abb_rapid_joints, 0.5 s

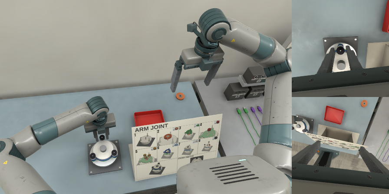R joints 101 39 -64 114 -67 115 -97, 487 -191 470, 0 0 -100, 0 -100 0, 128. L joints 69 37 -82 113 -108 92 75, 534 155 110, 0 0 -100, 0 -100 0, 37. Torso joints 799. Base. Camera 59 170 1079, 54 -24 -80, -29 -95 9
T_ROB_R: MoveAbsJ [101.0,38.6,-64.3,114.3,-67.0,115.1,-97.1], vmax, fine, tool0;
T_ROB_R: g_MoveTo 128.0;
T_ROB_L: MoveAbsJ [68.6,36.8,-81.7,113.0,-107.8,92.4,74.7], vmax, fine, tool0;
T_ROB_L: g_MoveTo 36.7;
Set_torso [799.4];
Set_base [0.0,0.0,0.0];

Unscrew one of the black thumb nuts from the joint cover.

T_ROB_L: MoveAbsJ [73.8,37.2,-88.5,113.0,-105.4,87.3,3.3], vmax, fine, tool0;
Set_base [0.1,-0.1,0.0];
